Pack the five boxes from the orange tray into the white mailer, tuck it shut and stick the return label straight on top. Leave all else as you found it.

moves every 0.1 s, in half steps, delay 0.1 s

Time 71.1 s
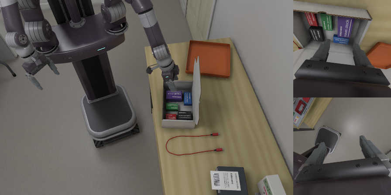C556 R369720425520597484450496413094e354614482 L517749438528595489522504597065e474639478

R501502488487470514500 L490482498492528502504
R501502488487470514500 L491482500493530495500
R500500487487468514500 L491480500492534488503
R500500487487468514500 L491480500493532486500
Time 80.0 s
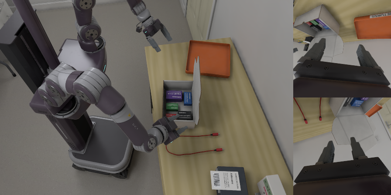C556 R519729370562551560445474579047e447644360 L506729486555570455564500577089e446627500

R527504504486466491500 L562506468490534498500
R525502505486468491497 L562504468492534497495
R522502502486470491500 L558502468494534497500
R521502501484468490497 L558502468495534496495
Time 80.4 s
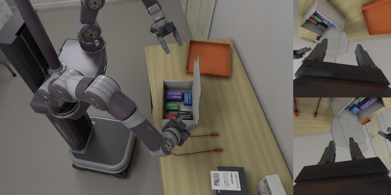C556 R526730371548554569425484565040e453652358 L520731480542566438581504559079e459634502

R521504501482470491500 L559504470499534494500
R522506502480470492497 L560504471501536493495
R521506501479472495500 L558504472503534494500
R518504500479474495500 L554506474505530493495
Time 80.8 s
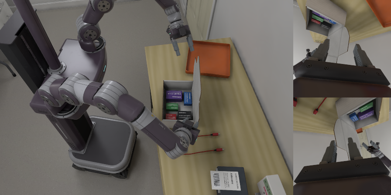C556 R531732371535562571411497546034e458659358 L533732474526565429594501535069e471644502

R511502499488484495500 L532502483504518495500
L508498494501506497495
L497496499
R496496500500500500500 L496498500499500498495
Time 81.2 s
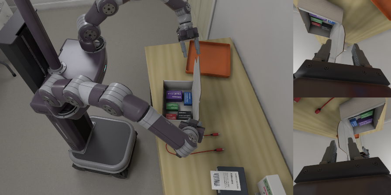C556 R533732371529566569407502537034e461663359 L540732471519566428597498524059e478650501

L498498501
L500498500500500500495
hold
L497498499500500500495
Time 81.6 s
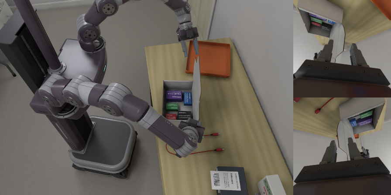C556 R533732370529566569407502537034e461663359 L540732471519566427597498524049e478650501

hold
R496496502 L496498500500500500495
hold
L497498499500500500495
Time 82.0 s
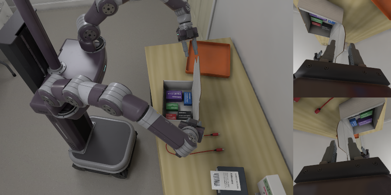C556 R533732371529566569407502537034e461663359 L540732471519566427597498524039e478650501

hold
hold
hold
R513520516500500500497 L503516480
R527542531500498500494 L508536460500498500494
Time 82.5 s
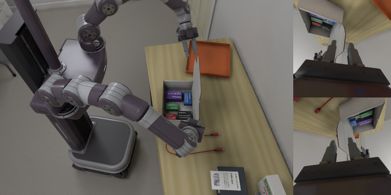C556 R533732371529566569407502537034e461663359 L540732471519566427597498524034e478650501

R527552540 L513546451501498502500
R519544542500500500493 L512540453501500502493
R501524529 L499522471
R487506514500502500493 L486506489500498500493
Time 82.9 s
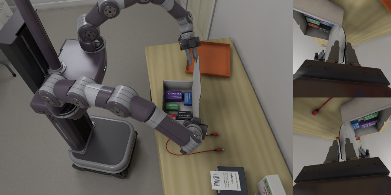C556 R539742378528566569407501536021e466671363 L543741461518567428597499524021e482656496

R482496505 L480496497
R483496502 L481498498
R489498501 L490498498
hold
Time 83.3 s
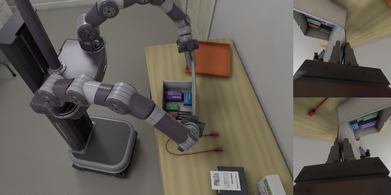C556 R536743381529566569407502537014e465668364 L540742460519567428597499525014e481655495

hold
R498498501500500500495 L497498499500502500495
hold
R496498500 L498498501499500498497
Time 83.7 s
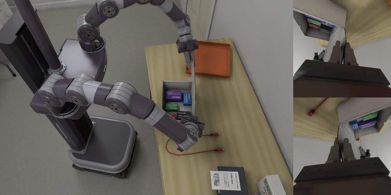C556 R536743381528566569407501537009e465668364 L539742460518567428597499524008e481655495

R497498499500500500497
hold
hold
R497498499499504498500 L498498501500496500497
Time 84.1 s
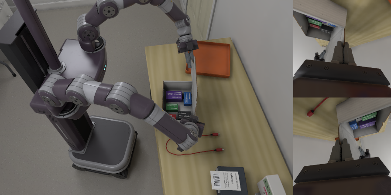C556 R536743381528566569407501537007e465668364 L539742460519566428597499524007e481655495

R494498501499516498497 L493496499500484500500
R488498504500530500500 L487496497500470500500
R486498507500536500500 L486496494500464500500
R486498507500536500500 L486496494500464500500
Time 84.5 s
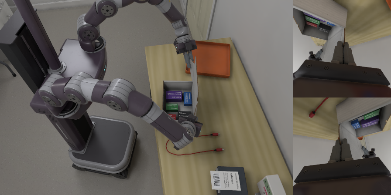C556 R535743381536566566412501547007e463663365 L538742459527566430594499535006e479652494

R487498509500536500500 L485496492500464500500
R487500509498536501500 L486498491500464500500
R488500511498536501500 L487498489500464500500
R489498513500534500500 L487496489500464500500
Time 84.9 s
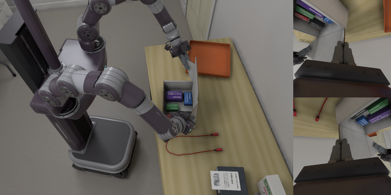C556 R532743383555566552430502572006e457651370 L535742458547566441579500562006e472645489

R488498515501534502500 L487496489500464500500
R489498514501534502500 L489498488500464500500
R492500515500536500500 L490498485500464500500
R492500515500536500500 L490496485500464500500
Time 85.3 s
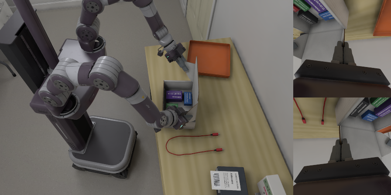C556 R530743385565566538449501586006e454648375 L533742456559566454561500579006e467643483

R492498515502534499500 L492494484499466498500
R495498516502534499500 L493496483499466498500
R495498516500534500500 L493496483499464498500
R496498518500534500500 L495496482499464498500
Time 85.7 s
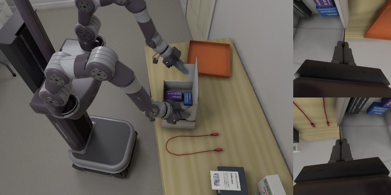C556 R529743388573566519475501597006e451646384 L531742453569566472538500593006e461642475

R498498519502534499500 L497496481499466498500
R498498519501534497500 L497496481499466498500
R495502516500528491500 L492498484498472492500
R490506512501520484500 L487504489498478483500
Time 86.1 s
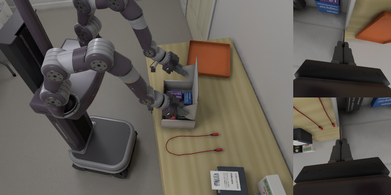C556 R528743391575566499502500600006e449645393 L531742450575566492511500599006e459643466

R486510507501510475500 L484508495497488472500
R484516504499504467500 L480514497496498466500
R483518502497500463500 L478516498497502463500
R484520504497498463500 L479518499497502463500
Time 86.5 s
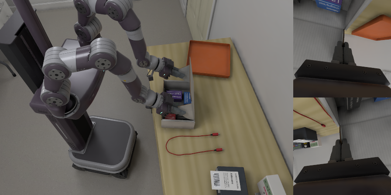C556 R525745393585551490512499599006e450651397 L527745449586552499501501600006e459650459

R486524503498498465500 L481518498497502463500
R488526502498498465500 L482520500499502462500
R488526499494494467500 L483520502501506463500
R492522497490488472500 L487518505504512469500
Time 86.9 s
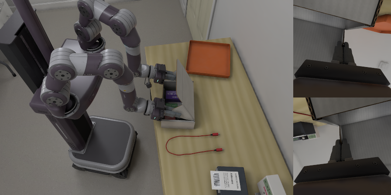C556 R521750393596526490511498599007e454667399 L524749450596526498502502600006e462666454

R495514498493490483500 L491510505504510482500
hold
hold
hold
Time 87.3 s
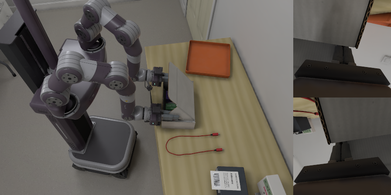C556 R520753392599512495505501600006e456677396 L522752450599512492508499600006e465678454

L497498499498500501514
hold
L497498499500500500500
hold
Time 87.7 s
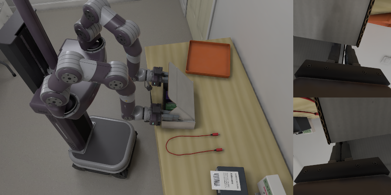C556 R520753392599512495505501600006e457677396 L522752450599512492508499600020e464677454

L475496504
L431492506
L422482520505506502500
L451470541512518505500
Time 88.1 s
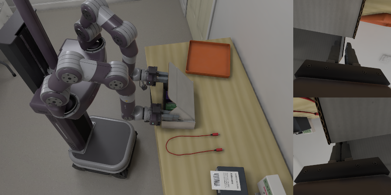C556 R520753392599512495505501600006e456677396 L513751451599513491509499600020e461677452

L486464555516526510500
L504460556519528510500
L515456546519530510507
R501500502 L520450535519532510500
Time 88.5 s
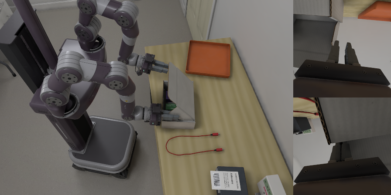C556 R520753392599512495505501600006e457677396 L510742462593523473531487594027e465661476

L526444520522532511511
L531438507522532511500
L533434499522530511510
L535434493522530511500
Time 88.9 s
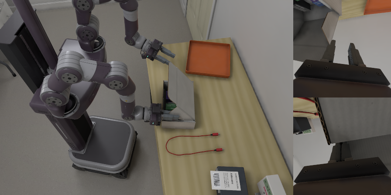C556 R520753392599512495505501600006e457677396 L515732464584535458550479584048e459646487

L534436491520532512510
L533438490520530512500
L528444485519530510507
L524452476519532510500
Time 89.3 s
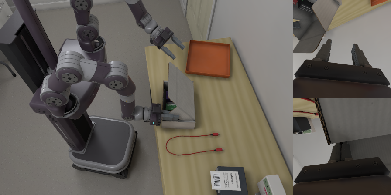C556 R520753392599512495505501600006e457677396 L523718462569549447570472566065e451631489

L518464466520530512504
L513474455520530512500
L505486445520530512500
L500496435520532512500
